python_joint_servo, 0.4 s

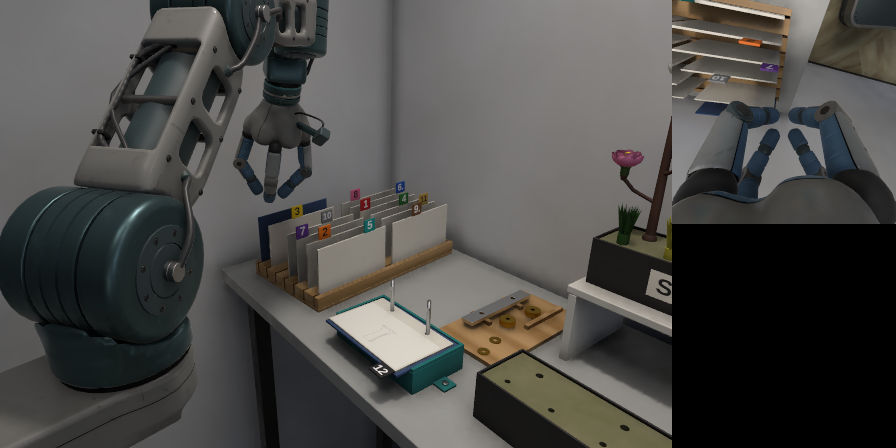R joints 2 -27 39 63 -37 67 -77, 629 297 202, -1 26 -97, -74 65 18, 24, tips 0 -21 158, 22 0 158, 0 22 157, -22 0 157. Torso joints 588. Base. Camera 92 -395 471, 66 66 -37, 70 -72 -2
arm.servo_j([0.044, -0.477, 0.688, 1.105, -0.653, 1.170, -1.342])
arm.gripper.move(0.024)
arm.move_thumb(0.000, -0.021, 0.158)
arm.move_index(0.022, 0.000, 0.158)
arm.move_middle(0.000, 0.022, 0.157)
arm.move_ring(-0.022, 0.000, 0.157)
torso.move(0.588)
base.move(0.000, 0.000, 0.000)

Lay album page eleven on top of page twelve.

arm.servo_j([0.041, -0.472, 0.695, 1.098, -0.655, 1.170, -1.344])
arm.move_ring(-0.022, 0.000, 0.158)
base.move(0.028, 0.000, 0.015)
